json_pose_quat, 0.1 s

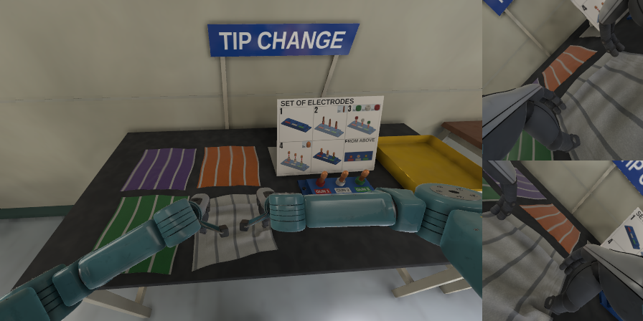R 445 -69 37, 2 0 -100, 100 6 2, 59, tips 15 10 124, 21 84 126, 4 84 125. L 424 112 36, 1 0 -100, -100 -6 -2, 55, tips 15 -12 125, 21 -83 126, 4 -83 125. Base. Head 0 43. Camera 155 0 538, 73 0 -68, 0 -100 0
{"right": {"position": [0.445, -0.069, 0.037], "rotation": [0.006, 0.685, 0.729, 0.006], "gripper": 0.059, "thumb": [0.015, 0.010, 0.124], "index": [0.021, 0.084, 0.126], "middle": [0.004, 0.084, 0.125]}, "left": {"position": [0.424, 0.112, 0.036], "rotation": [0.007, -0.728, 0.685, -0.004], "gripper": 0.055, "thumb": [0.015, -0.012, 0.125], "index": [0.021, -0.083, 0.126], "middle": [0.004, -0.083, 0.125]}, "base": [0.000, 0.000, 0.000], "head": [-0.001, 0.751]}

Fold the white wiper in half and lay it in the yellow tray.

{"right": {"position": [0.445, -0.069, 0.032], "thumb": [0.015, 0.009, 0.124], "middle": [0.004, 0.085, 0.125]}, "left": {"position": [0.424, 0.112, 0.031], "gripper": 0.059, "thumb": [0.016, -0.010, 0.125], "index": [0.021, -0.084, 0.126]}}
